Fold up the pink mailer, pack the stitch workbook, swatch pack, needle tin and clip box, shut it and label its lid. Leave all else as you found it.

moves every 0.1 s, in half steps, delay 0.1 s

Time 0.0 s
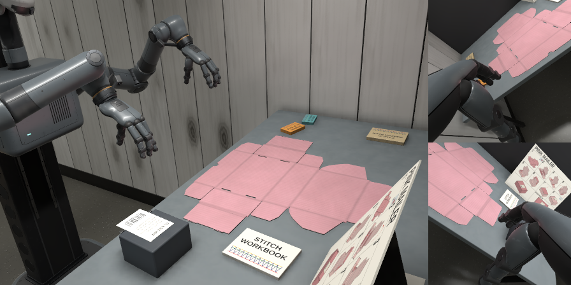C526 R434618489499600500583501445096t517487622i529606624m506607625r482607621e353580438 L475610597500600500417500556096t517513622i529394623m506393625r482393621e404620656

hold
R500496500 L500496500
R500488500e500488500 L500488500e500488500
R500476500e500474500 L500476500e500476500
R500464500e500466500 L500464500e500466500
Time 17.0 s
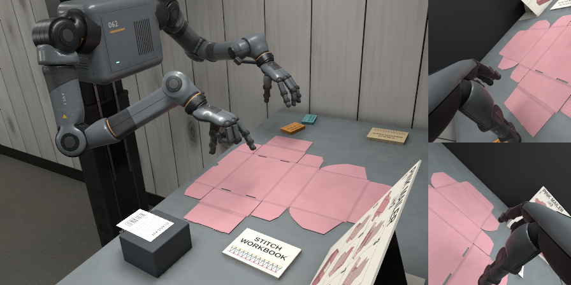C526 R498626486514598489586483452071t517487622i529605623m506544575r487540567e388618508 L542624571508599489441514580096t517513622i529394623m506393625r482393621e473594667

R495506504506502502500
hold
hold
R500500500i500499501 Lm500501500r500501500
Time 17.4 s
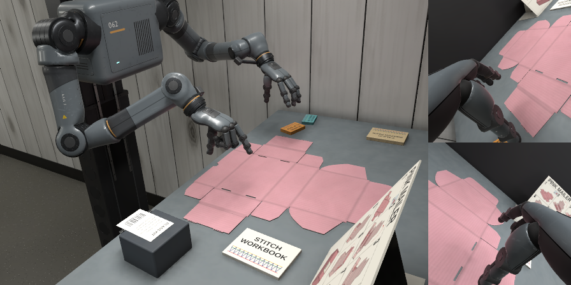C526 R496627487512599493585486450071t517487622i529605623m506544575r487540567e388618508 L542624571508599489441514580096t517513622i529394623m506393625r482393621e473594667

R499504512t500506502i499489502 L499502492500506500500t500495502i499506501m500506500r501506500
R498510528t500511502i499483500 L495506482502512501500t500489502i499511501m500512500r501512500
R494522550t500512502i499486499 L494510467503520500500i499511501m500512500r501512500
R492530570t500511500i499490493e482504519 L493514454503528500500t500489500m500511500r501511500
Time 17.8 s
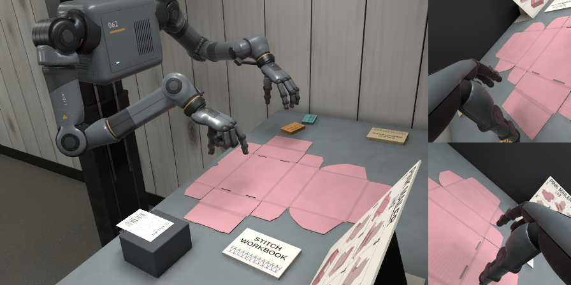C526 R496630493512599493586486450053t517497624i527589624m506544575r487540567e386619511 L542625567507599489449513585083t517504624i528404625m506404625r483404621e476594666

R491534582t500510494i500490486e481500506 L491516447504534501500t500497500i500505500m500505500r500505500
R491538586t500509491i499489486e482500512 L489518443504536501500t500497500i500504500m500504500r500503500
R490540588502500501500t500511485i500497493e486504527 L488518440504536501500t500496500i500502500
R491538589t500509489i500499499e492502514 L490516441503536500500t500484501i500507501m500505500
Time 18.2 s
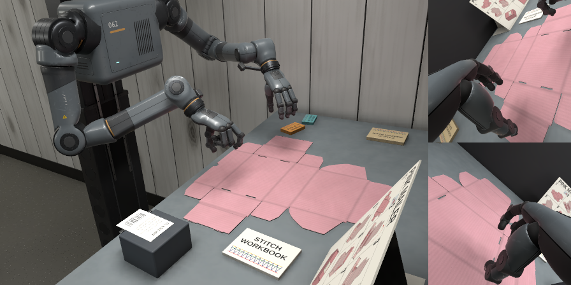C526 R494637509512599492585486450036t517508618i527577610m506544575r487540567e383619513 L539629556505600491469510595074t517499624i528409625m506409625r483409621e485592661

R491538589t500507501i500494498m500500499r500500499e497500500 L489516443503536500500t500499500i500501500m500501500
R492540585t500498501i500498498m500500499r500501500e499502512 L487518442504536501500t500491500i499507500m500503500
R494544574t500502499i500498500e502502514 L488518440504536501500t500506499i500498499m500498500
R499546560t501514491i499491496m500500498r500500498e511500495 L490516441503536502500
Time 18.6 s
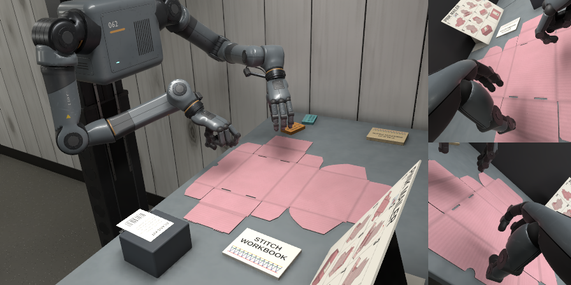C526 R492647530512599493585486450028t517514612i527575609m506544574r487541566e382620517 L536633542502600494500506600060t517490624i527414625m506412625r483409621e498592648

R505550542t500501496i500501500m500500501r500500501e514500490 L490516441502536501500
R508554527t500501499i500497498m500499500r500499500e510500500 L488518440503536500500i500498500
R509544519t500493500i501507502m500500501r500500501 L488518440504536501500
R505530511 L490516441504534501500t500501500
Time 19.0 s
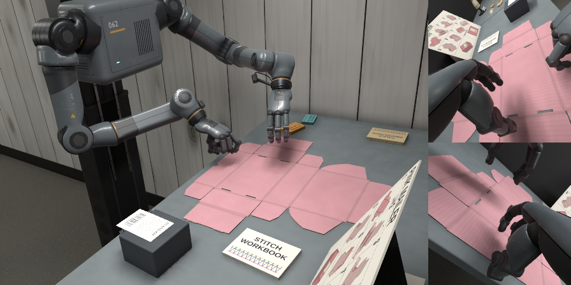C526 R493657537512599493585486450022t517519608i526572608m506543574r487540566e385620516 L534637529500600497528503596069t517496624i527410625m506410625r483409621e505592633

R502516504t500498499 L489516443503534500500
Ri500501500 L487520445503534500500
L491530454503528500500
L493540465503520500500
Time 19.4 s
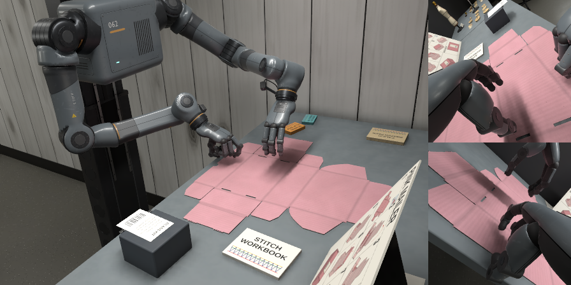C526 R494659538512599493585486450026t518517607i527576609m506544575r487540566e385620516 L532643517500600499550501586070t517496624i528410625m506410625r483409621e509591617

L495550482502512501500
L499554494500504500500
L500544500
L500528503
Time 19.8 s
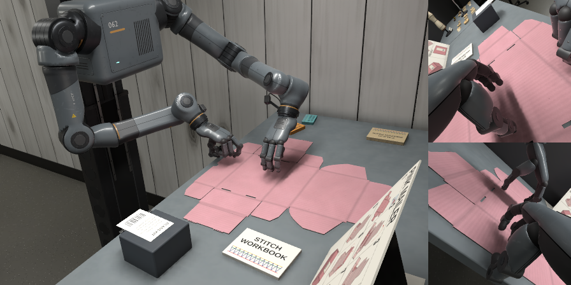C526 R494659538512599493585486450026t518517607i527576609m506544575r487540566e385620516 L531653515499600500555500584070t517496624i528410625m506410625r484409621e507593611

L500512500
hold
hold
hold
L499502502
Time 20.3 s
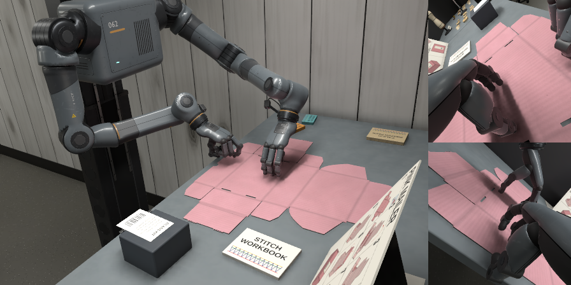C526 R494659538512599493585486450026t518517607i527576609m506544575r487540566e385620516 L531655515500600500555500584070t517496624i528410625m506410625r484409621e507593611

L499508502
L500514500
L500514500
L500514500
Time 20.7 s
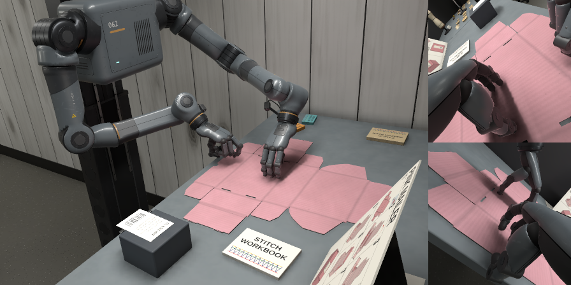C526 R494659538512599493585486450026t518517607i527576609m506544575r487540566e385620516 L531657515500600500555501584069t517496624i528410625m506411624r484409621e506594611

L502520501
L502524501m500498501
R503502500 L502530504m500497501
L502532504
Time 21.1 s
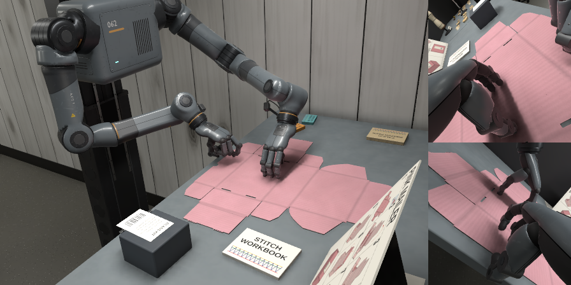C526 R493659538512599493585486450026t518517607i527576609m506544575r487540566e385620516 L531657515500600499555501584070t517498623i527411625m506412624r484409621e506594610

Lm500496501
Lt500498500m500495501
hold
Lm500494502
R505504496 L502534504
R505508496 L502538504t500497501m500494502
R505512496 Lm500493502
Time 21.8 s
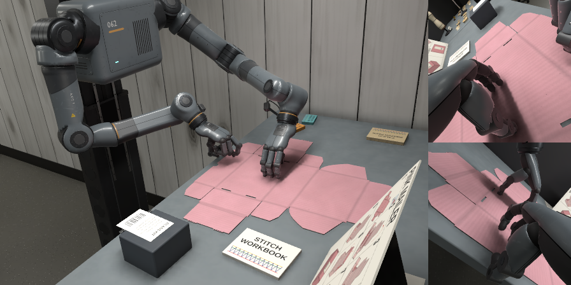C526 R493659538512599493585486450026t518517607i527576609m506544575r487540566e385620517 L531657515500600499555501584070t517498623i527410625m506412624r484409621e506594610

R505514496 Li500499501
R505514496 Lt499497501m500492502
R505514496
R505514496 Lt499497501i500499500m500491502
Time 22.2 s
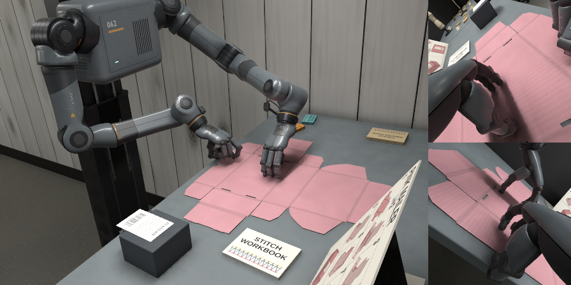C526 R493661538512599493585486450026t518517607i527576609m506544575r487540566e385620517 L531657515500600498555501584070t517497624i527410625m506412624r484409621e506594610

R505504496 Lt500498500i500498500m500495501
Lt500493500i500501500m500499500
Rt500499501 Lt500487500i500505500m500502500
Lt500484500i500506500m500503500
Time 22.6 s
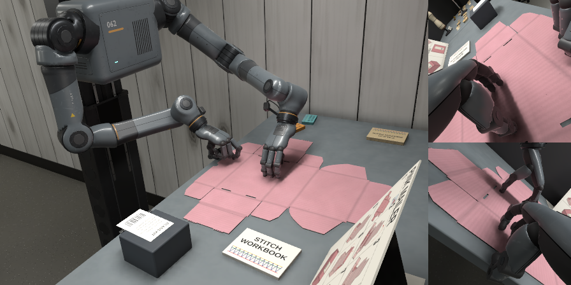C526 R493662538512599493585486450026t517517607i527576609m506544575r487540566e385620517 L531657515500600499555501584069t517497624i527410625m506412624r484409621e506594610

Li500507500
hold
R506504495 Lt500487500i500505500m500502500
R510504492 Lt500490500i500503500m500501500
R513504492t499499500 Lt500492500i500502500m500500501
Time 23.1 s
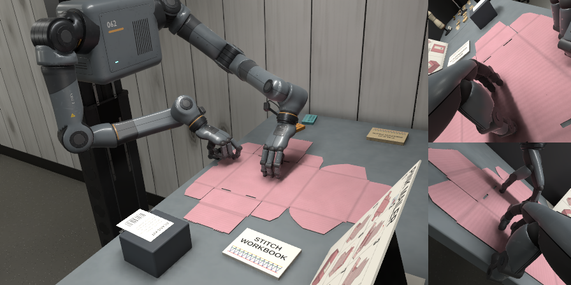C526 R493661538512599493585486450026t518517608i527576609m506544575r487540566e385620517 L531657515500600499555501584069t517497624i527411625m506412624r484409621e506594610

R514504490 Lt500493500
R514504490 Lt500494501i500501501m500499501
R516504492 Lt500495501
R516504492 Lt500496500
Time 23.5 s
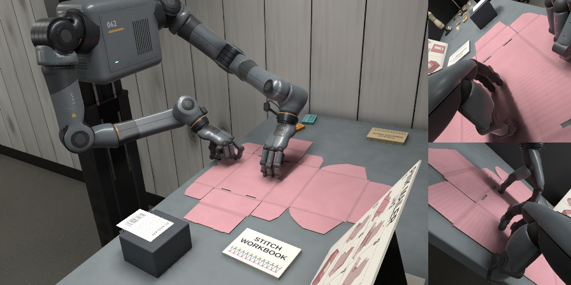C526 R495661537512599493585486450027t517516608i527576609m506544575r487540566e386620516 L531657515500600499555501584069t517498623i527411625m506413624r484409621e506594610

R504504498 Lt500497500m500498501
Rt501502500
hold
Rt501501500
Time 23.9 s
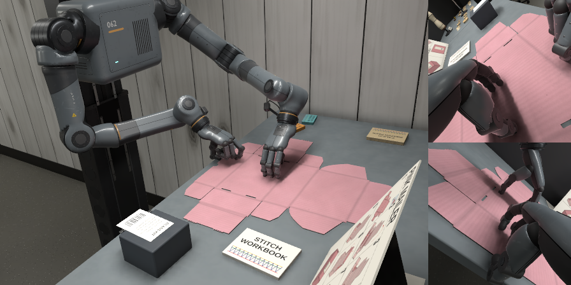C526 R495661537512599493585486450027t517516608i527576609m506544575r487540566e386620517 L531657515500600499555501583069t517498623i527411625m506413624r484409621e506594610

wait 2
R510504492 Li500499500
R514502490500500500500 L502540504
R514496490496500495500
R514490490492500487500t500502499
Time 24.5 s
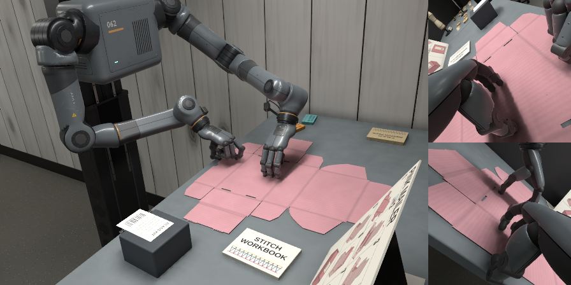C526 R495661537513599492585485450029t517514609i527576609m506544575r487540566e387620516 L531657515500600498555501584069t517498623i527411625m506413624r484409621e506594610

R511484491488500479500t500504498 Lt500497501
R510480492485500472500 L502542504
R510478492483500471500t500506497
R512480494485500472500 Lt500498500
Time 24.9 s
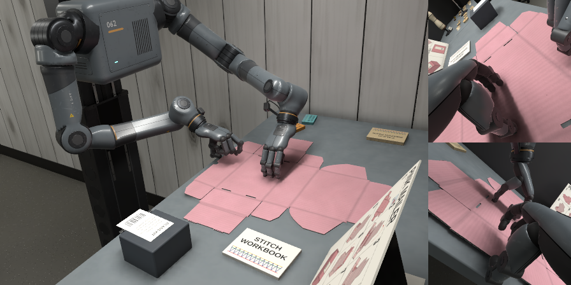C526 R496657536528594483581467452030t518513609i527576609m506544575r487540566e383619514 L531657515500600498555501584069t517498624i527411625m506413624r484409621e506594609

R514480490486500475500t500506496
R518478488488500479500t500506497 Lt500497500
R522478486493500485500t500506497
R524480483496500492500
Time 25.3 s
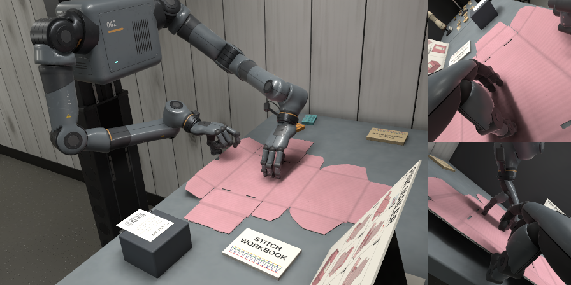C526 R496651536543586474575449457026t517517607i527576609m506544575r487540566e382619512 L531657514500600498555501584069t516498623i527411625m506413624r484409621e506594609

R527482480498500496500
R528484481t501501499 L501544506
R528486481t501500500e517498490
R525488481t500498501
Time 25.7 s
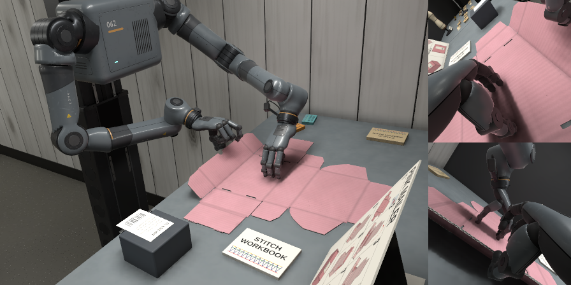C526 R499646534546585473573447457023t517521606i527576609m506544575r487540566e383619512 L531657514500600498555501584069t516498623i527411625m506413624r484409621e506594609

R515492489t500496502
hold
Rt500498501 L500542507
hold
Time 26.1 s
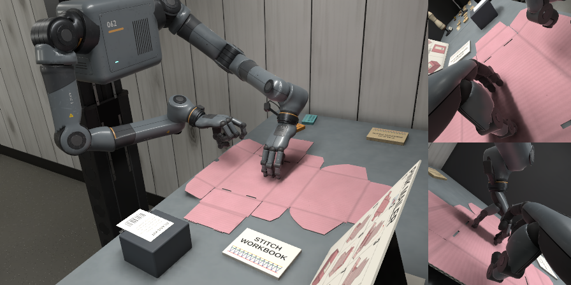C526 R502644532546585473573447457026t518517607i527576609m506544575r487540566e385619510 L531657514500600498555501584069t517498623i527411625m506413624r484409621e506594609

hold
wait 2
R506506495
R510508492
hold
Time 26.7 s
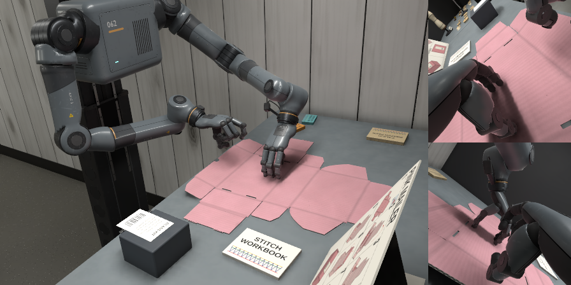C526 R502645532546585473573447457026t518517607i527576609m506544575r487540566e385619510 L531657514500600498555501584069t516498623i527411625m506413624r484409621e506594609

hold
hold
R501504498502500501500
R496504502502500504500
R487510508503500507500
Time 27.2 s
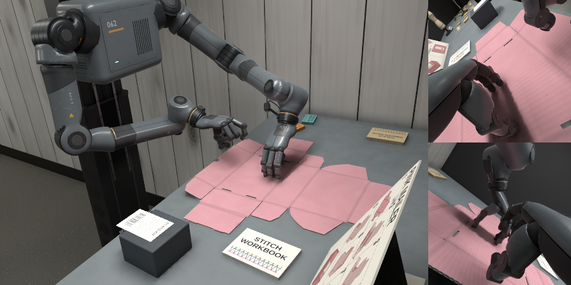C526 R502645532546585473573447457026t518517607i527576609m506544575r487540566e385619511 L531657514500600498555501584069t516498623i527411625m506413624r484409621e506594609

R480520515504500508500
R476538517504500508500
R477552516504500508500
R487556508505500506500
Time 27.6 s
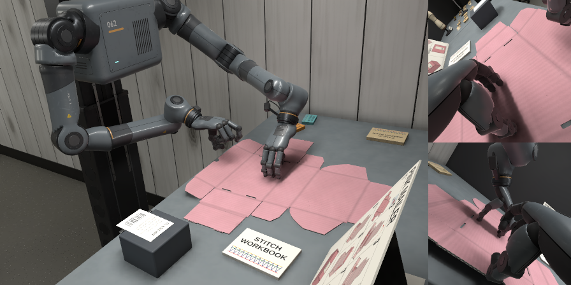C526 R496650536541588475576452456026t518517607i527576609m506544575r487540566e381619513 L531657514500600498555501584069t516498623i527411625m506413624r484409621e506594609

R500550500505500506500
R513532492504502505500
R521514488
R522504486500504503500e518502498
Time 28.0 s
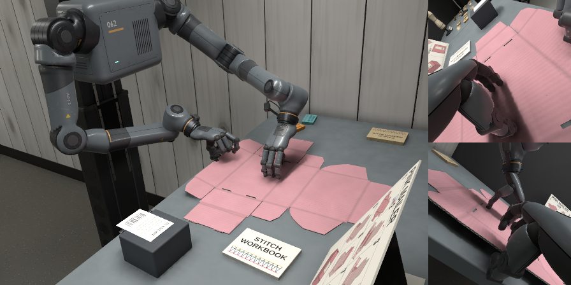C526 R496658536538590477577456454026t517517607i527576609m506544575r487540566e382619514 L531657514500600498555501584069t516498623i527411625m506413624r484409621e506594609

R519500487502506501500
R519492484502506501500
R515480479500504500500
R511468471t499500500
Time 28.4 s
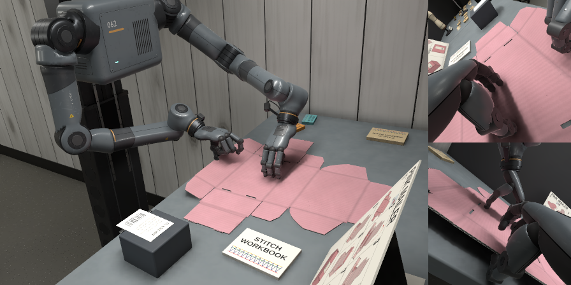C526 R499656534536590477576457451027t518516608i527576609m506544575r487540566e384619514 L531657514500600498555501584069t516498623i527411625m506413624r483409621e506594610

R507464459t499500500
R506462446
R507464434
R507470427
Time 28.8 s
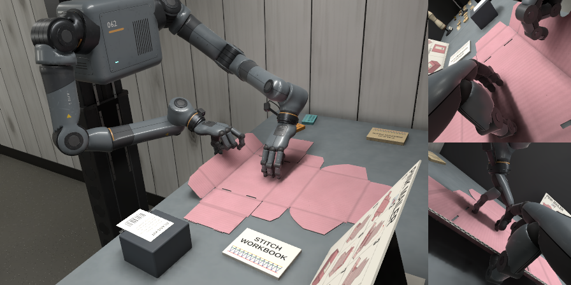C526 R499648525537590476575456451028t518515608i527576609m506544575r487540566e382618509 L531657514500600498555501584069t516498623i527411625m506413624r484409621e506594610

R511476422t498502499e494488459
R516486418e498486457
R521494417e502488462
R526506425t498502499e506490470
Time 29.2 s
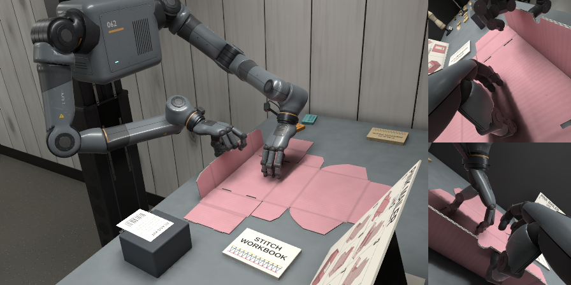C526 R500643510537590477575456451027t518516608i527576609m506544575r487540566e381616501 L531657514500600498555501584069t516498623i527411625m506413624r484409621e506594610

R529516435e513492475
R531524449t498502499e517494483
R532530459e520496489
R527534472e518498495
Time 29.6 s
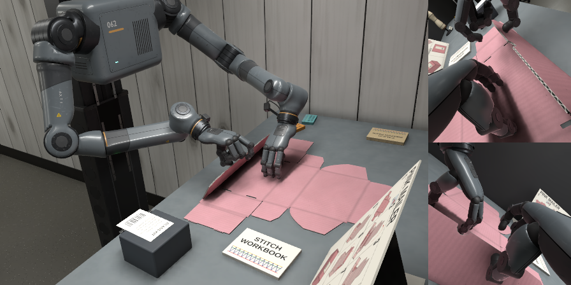C526 R505646498537590476575456451027t517517607i527576609m506544575r487540566e384615497 L531657514500600498555501584069t516498623i527411625m506413624r484409621e506594610

R523534482e516500499
R519534487
R518536485
R517536483
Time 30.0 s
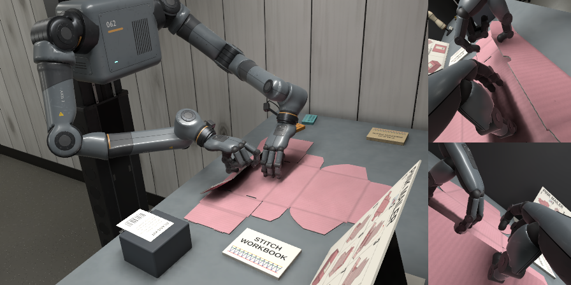C526 R508650496537590477575456451025t516518606i527576609m506544575r487540566e386615497 L531657514501600498554501584069t516498623i527411625m506412624r484409621e506594609

R516532484t501498501 L501546506
Rt502498502
R516532484t502497502
hold
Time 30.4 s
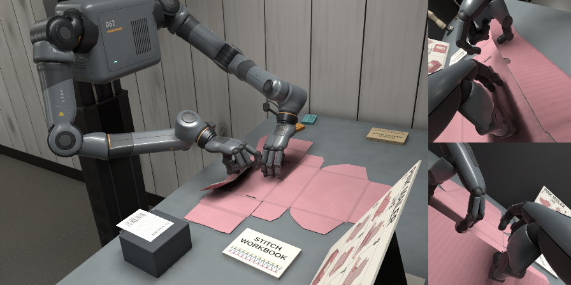C526 R508650496537590477576457451024t516519606i527576609m506544575r487540566e386615497 L531657514501600498554501584069t516498623i527411625m506412624r484409621e506594609

Rt502496502 L499548504
Rt502496503
Rt503495503
L501548506
Rt503495503
Rt503495503
hold
Rt503495503
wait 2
Rt503495503
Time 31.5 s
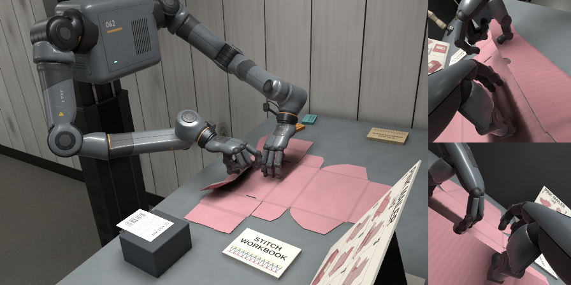C526 R508650495537590478576457451027t517516607i527576609m506544575r487540566e387614497 L531657514501600498554501584069t516498623i527411625m506413624r484409621e506594609

Rt504495503
hold
hold
hold
Rt503495504
hold
hold
hold
hold
hold
hold
hold
hold
hold
hold
hold
hold
hold
hold
Rt503495505
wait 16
Rt503495506
hold
hold
hold
hold
hold
hold
hold
R510530492
R505520496
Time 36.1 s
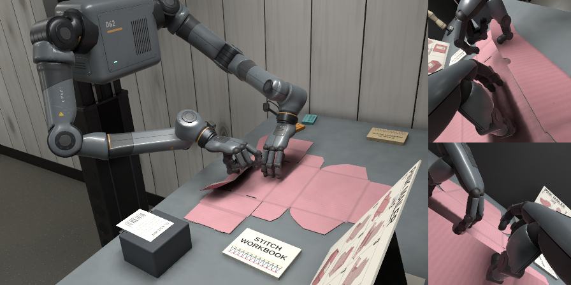C526 R508649495537590478576457451027t517516608i527576609m506544575r487540566e387614497 L531657514501600498554501584069t516498623i527411625m506413624r483409621e506594609

R495504504 L501546506
R484488513 L501542506
R469478520 L501532508
R458476525t500499499e461498504 L500518507
